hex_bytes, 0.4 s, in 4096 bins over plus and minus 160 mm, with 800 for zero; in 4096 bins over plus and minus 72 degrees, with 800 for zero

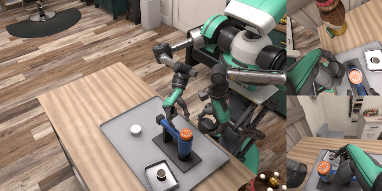R 104 750 674, 31 76 -57, -88 0 -47, 36, tips 16 11 124, 15 81 125, 7 44 68, -10 41 59, -22 40 54. L 201 719 623, -40 89 22, -65 -45 62, 52, tips 15 -13 124, 23 -79 125, 6 -81 126, -10 -43 56, -22 -42 51. Base. Camera 957, -4 66 75, 100 6 0

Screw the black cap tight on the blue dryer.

48E87559784C8347B49D280080080080080080080080181D8017E78298047F78259169809339977A37CE9D58087F47F68008008007FE80F800800800800800800800800800800
